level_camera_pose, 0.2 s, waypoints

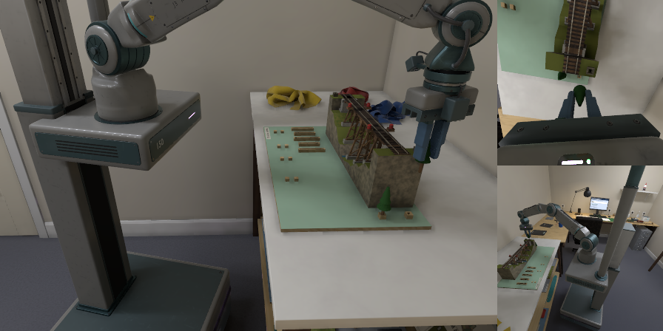R 329 281 579, 1 100 0, 96 -1 29, 20. Base. Camera 440, 0 47 88, 100 0 0
R582570395501600500596499529020 B500500500

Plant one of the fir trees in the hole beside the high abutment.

R584561401500600501596500529014
